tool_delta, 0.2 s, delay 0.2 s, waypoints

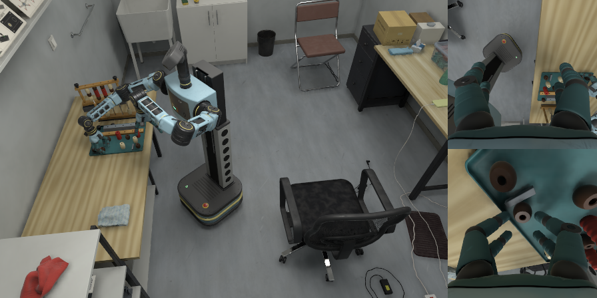R -860 1441 1371, 19 98 -8, 39 0 92, 37, tips 19 -27 131, 19 26 131, -19 26 131, -19 -26 131. L -465 1135 1203, 0 100 0, -100 0 -8, 112, tips 19 66 131, 19 -66 131, -19 -66 131, -19 66 131. Base. Camera 2262, -4 74 68, 100 5 0

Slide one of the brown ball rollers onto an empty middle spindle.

R501500506500500500501i500500500m500500500r500500500 L500500500500499500500 B500500500
